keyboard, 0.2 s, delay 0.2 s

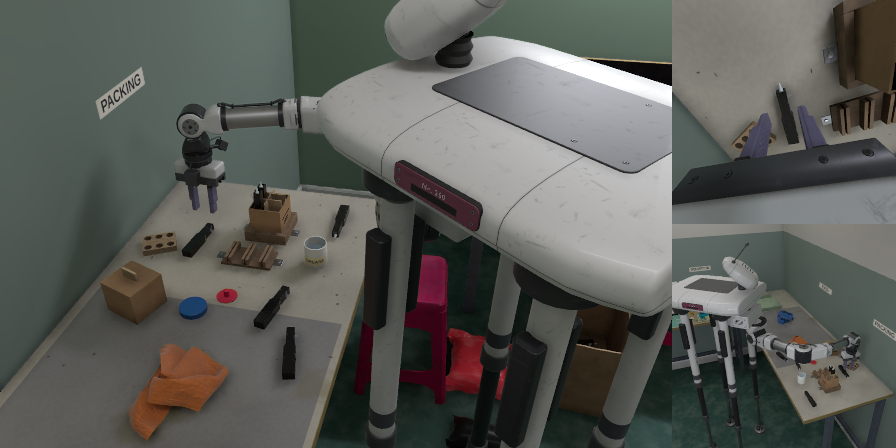R -338 834 1274, -1 100 -6, 95 -1 -32, 38. Base. Camera 915, -1 57 82, 100 2 0

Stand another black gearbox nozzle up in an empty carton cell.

> d2 f6 w6 k8 j3
